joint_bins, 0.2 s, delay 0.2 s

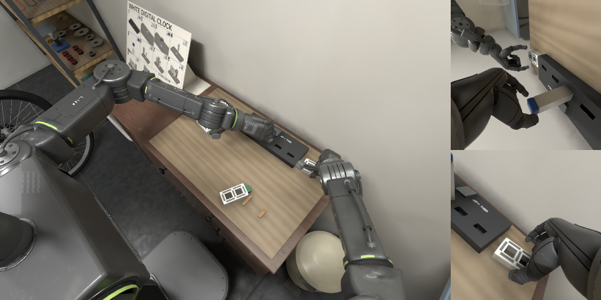R joints 92 47 -110 86 74 -31 43, 632 -204 57, 2 20 -98, 98 19 6, 39, tips 12 4 104, 13 74 106, 5 36 62, -9 34 56, -18 33 50. L joints 84 29 -98 98 34 -32 -9, 613 -22 117, 81 1 -58, 1 100 3, 22, tips 10 -15 104, 12 -62 105, 6 -37 56, -8 -36 49, -18 -34 44. Torso joints 660. Base. Camera 244 -268 696, 32 42 -85, 70 -71 -9

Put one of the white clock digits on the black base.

128 128 128 127 129 128 127 122 128 128 128 128 128 128 128 128 128 128 128 128 128 128 128 132 143 134 138 151 139 133 76 128 128 128 128 128 128 128 128 129 128 128 129 128 128 128 128 128 128 128
